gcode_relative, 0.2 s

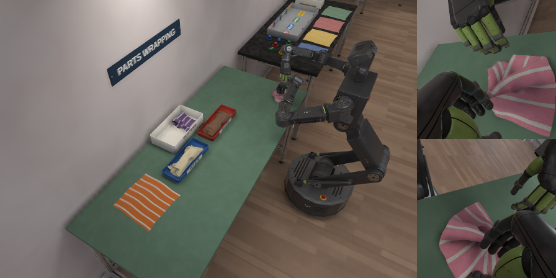R 484 -150 95, 1 0 -100, -47 88 0, 31, tips 15 24 124, 21 70 125, 4 70 125, -13 70 121, -28 73 109. L 428 12 100, 2 -1 -100, -76 65 -2, 31, tips 15 -24 124, 21 -70 125, 4 -69 125, -12 -71 122, -28 -73 109. Base. Camera -4 1684 1407, 37 -58 -73, -85 -53 -1

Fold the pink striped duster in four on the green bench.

T1 G91 G1 X-4.0 Y6.8 Z-11.3 A-0.4 B0.1 C4.5 S31.1
T2 G91 G1 X-15.9 Y-18.3 Z-14.2 A0.5 B0.8 C-2.9 S31.5
